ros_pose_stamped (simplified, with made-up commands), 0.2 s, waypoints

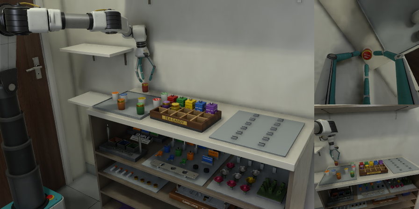R 725 -301 83, 7 0 -100, -42 91 -3, 50, tips 0 -31 200, 27 16 199, -27 16 200. Base. Camera -730 -1385 604, 77 53 -36, 55 -83 -4
pose: {position: {x: 0.7249, y: -0.3007, z: 0.0829}, orientation: {x: -0.217, y: 0.976, z: -0.007, w: 0.032}}
gripper: {position: 0.0496}
thumb: {thumb_x: 0.0000, thumb_y: -0.0313, thumb_z: 0.1998}
index: {index_x: 0.0270, index_y: 0.0158, index_z: 0.1995}
middle: {middle_x: -0.0269, middle_y: 0.0155, middle_z: 0.1997}
base: {forward: 0.0000, left: 0.0000, turn_left: 0.000}

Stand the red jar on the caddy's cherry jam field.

pose: {position: {x: 0.7268, y: -0.3008, z: 0.0763}, orientation: {x: -0.216, y: 0.976, z: -0.009, w: 0.034}}
gripper: {position: 0.0498}
thumb: {thumb_x: 0.0000, thumb_y: -0.0314, thumb_z: 0.1998}
index: {index_x: 0.0272, index_y: 0.0158, index_z: 0.1995}
middle: {middle_x: -0.0271, middle_y: 0.0155, middle_z: 0.1997}
base: {forward: 0.0001, left: 0.0000, turn_left: 0.000}
